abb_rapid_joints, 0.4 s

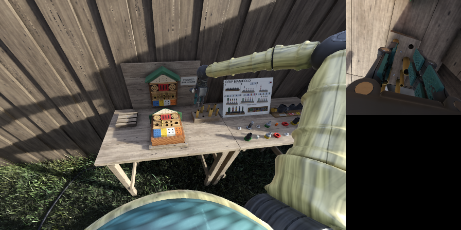R joints 131 49 34 99 -66 -65 -50, 754 -391 156, 0 0 -100, 99 -14 0, 34. Torso joints 663. Base. Camera 131 -23 669, 72 -20 -67, -27 -96 0
MoveAbsJ [131.3,48.5,33.6,99.3,-65.7,-64.9,-49.6], vmax, fine, tool0;
g_MoveTo 34.5;
Set_torso [663.5];
Set_base [0.0,0.0,0.0];

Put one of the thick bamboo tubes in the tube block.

MoveAbsJ [129.9,50.3,32.9,94.0,-65.7,-66.1,-55.6], vmax, fine, tool0;
g_MoveTo 37.5;
Set_base [0.1,0.0,0.0];
